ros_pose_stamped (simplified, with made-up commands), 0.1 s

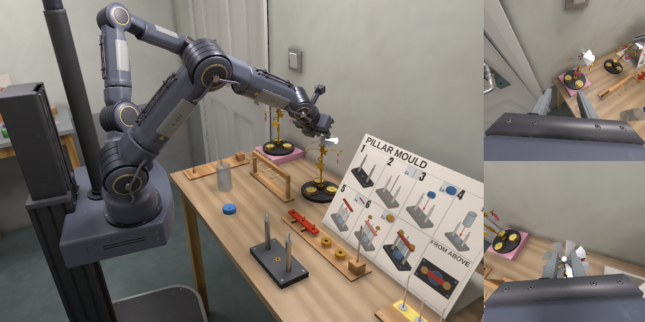R 684 -91 226, 61 40 -68, 55 -83 0, 22. L 508 396 308, 68 -32 -66, -43 -90 0, 50. Camera 123 -1080 699, 24 86 -45, 95 -30 -6
right_pose: {position: {x: 0.6838, y: -0.0912, z: 0.2259}, orientation: {x: -0.878, y: -0.263, z: -0.382, w: 0.116}}
right_gripper: {position: 0.0224}
left_pose: {position: {x: 0.5081, y: 0.3955, z: 0.3082}, orientation: {x: 0.889, y: -0.200, z: 0.402, w: 0.090}}
left_gripper: {position: 0.0500}

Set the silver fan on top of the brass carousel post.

right_pose: {position: {x: 0.6830, y: -0.0900, z: 0.2278}, orientation: {x: -0.869, y: -0.273, z: -0.394, w: 0.125}}
left_pose: {position: {x: 0.5080, y: 0.3954, z: 0.3082}, orientation: {x: 0.889, y: -0.200, z: 0.402, w: 0.089}}
